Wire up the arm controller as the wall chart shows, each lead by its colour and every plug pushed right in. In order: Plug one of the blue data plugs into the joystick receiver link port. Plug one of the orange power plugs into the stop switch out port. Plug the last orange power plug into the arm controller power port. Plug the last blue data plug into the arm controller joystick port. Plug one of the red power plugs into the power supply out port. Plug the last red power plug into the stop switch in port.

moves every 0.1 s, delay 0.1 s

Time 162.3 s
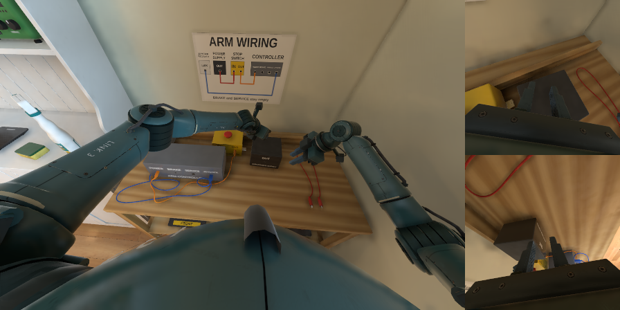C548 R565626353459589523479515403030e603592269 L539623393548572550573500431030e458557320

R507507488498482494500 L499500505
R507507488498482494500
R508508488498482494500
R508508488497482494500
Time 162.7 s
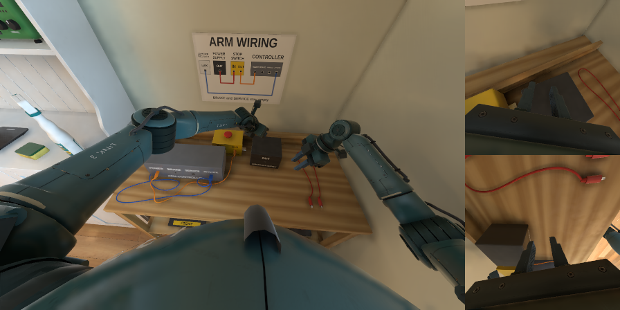C548 R568629348463592510506513401030e604589270 L539623395549572549571500430030e460559320

R508507489497482495500
R507507489497482496500
R507507488497481497500
R508507488496481498500
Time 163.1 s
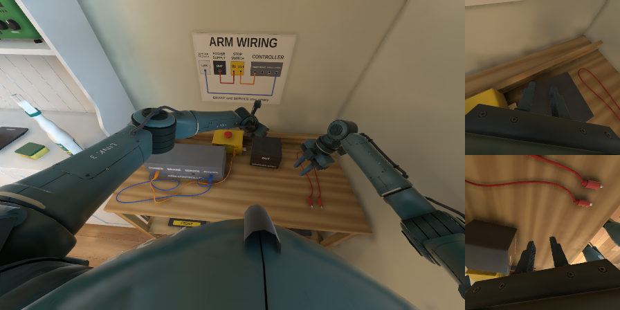C548 R571632343468595497533508406030e605587272 L539623395549572549571500430030e460559320

R508507488496482498500
R507507488496482499500
R507506488496481499500
R508506488496481499500
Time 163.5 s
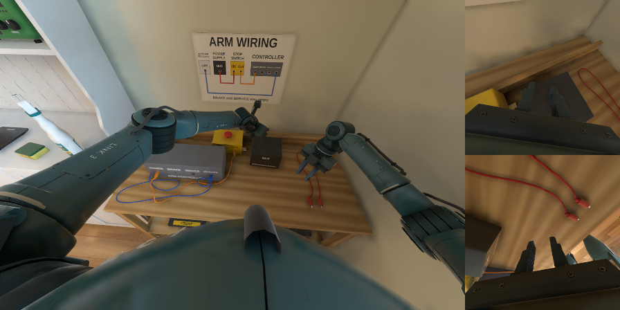C548 R574635338473595483557502418030e605586274 L539623395549572549571500430030e460559320

R508507488496481499500
R508507489495482499500
R508507489495482500500
R508506489495482502500
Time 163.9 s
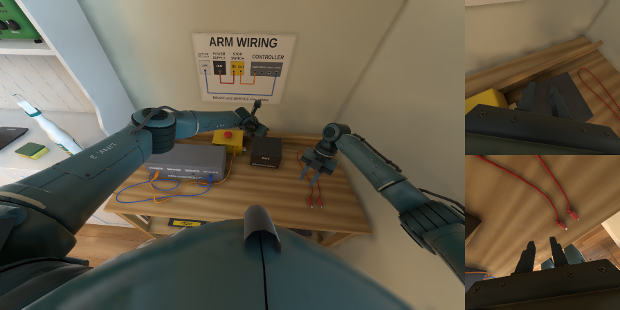C548 R578637333480593471577497436030e604584276 L539623395549572549571500430030e460559320

R508506488494482503500
R508506488494482503500
R507506488494482503500
R507506488494482503500e500493507
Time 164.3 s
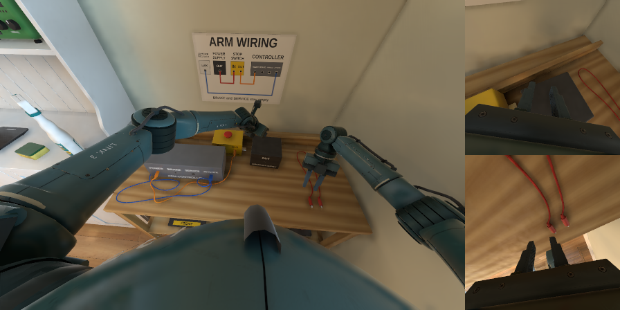C548 R581640328485590459591496459030e603583278 L539623395549572549571500430030e460559320

R507506489493483503500e500490508
R508505490494484503500e499493507
R506505491495486503500e499495505
R505504492496489502500e500495504
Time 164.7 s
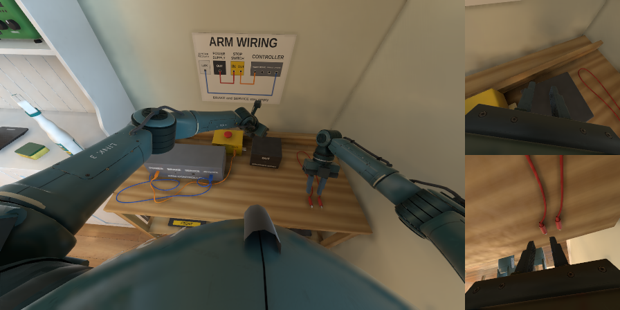C548 R584642324492585448598499482030e603580280 L539623395549572549571500430030e460559320

R504502495497493501500e500495503
R503501498498495501500
R501501499
hold
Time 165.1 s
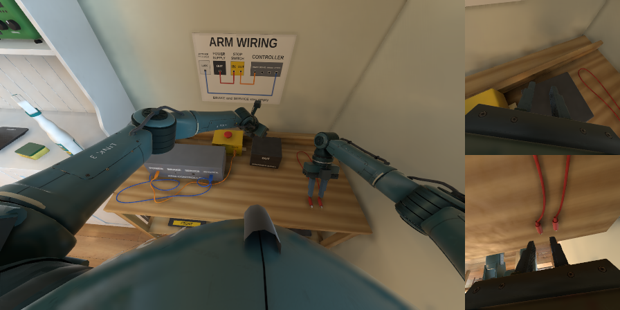C548 R585643322495583444600500492030e603579282 L539624395549572549571500430030e460559320

hold
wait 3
R499506498
R498512495500501500500
R497518494
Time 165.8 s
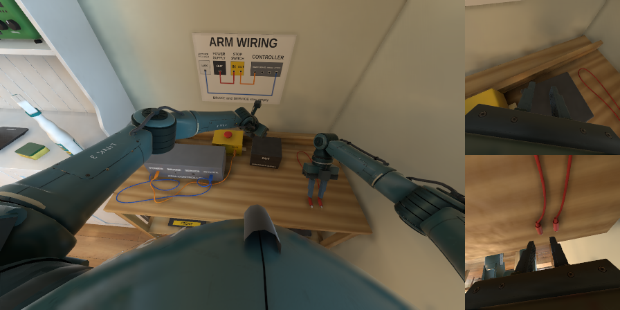C548 R585645321495583444600500492030e602579282 L539624395549572549571500430030e460559320

R498520495501501500500
R499518497
R500514499
R500509500
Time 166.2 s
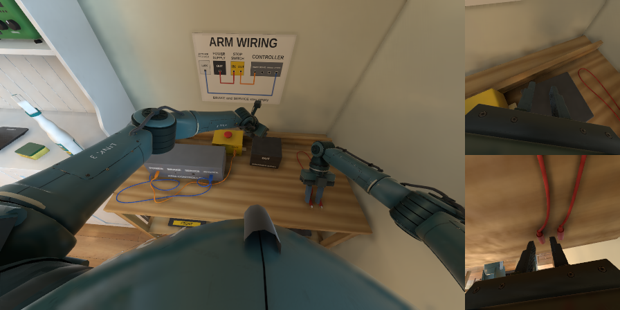C548 R584652320495583445600500491030e601582280 L539624395549572549571500430030e460559320

R499506500
R500503500
hold
hold
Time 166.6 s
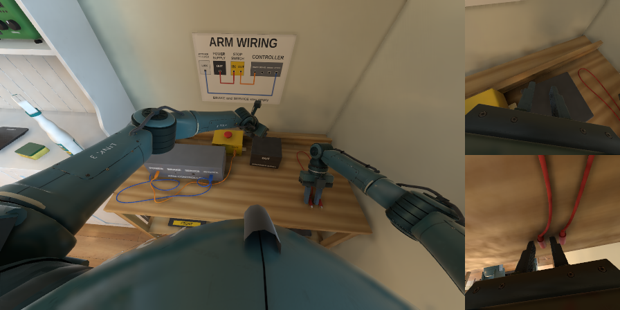C548 R584654320495583445600500491030e600583281 L539623395549572549571500430030e460559320

R500501500500500500470
hold
hold
hold
hold
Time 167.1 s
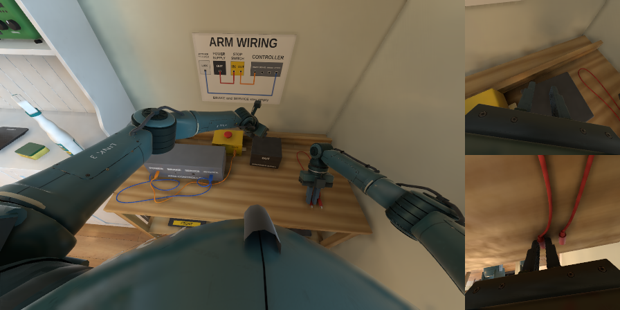C548 R584654320495583445600500491012e600583281 L539624395549572549571500430030e460559320

hold
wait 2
R500495500 L500500499501503500500
R500487500 L500501496501506500500
R499480501501498501500 L499503492500511500500
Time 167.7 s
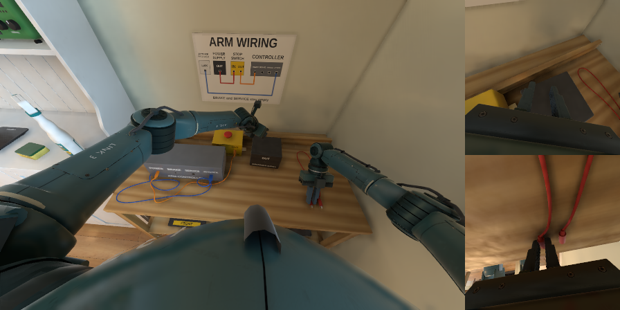C548 R584653320495583445600500491012e600583281 L539624394550572549569500428030e459559320

R497478502502495502500 L498504489499515500500
R495484504504490504500 L497504487500517500500
R493493506506486506500 L498504486500518500500
R492499507507484507500 L498506487500517500500
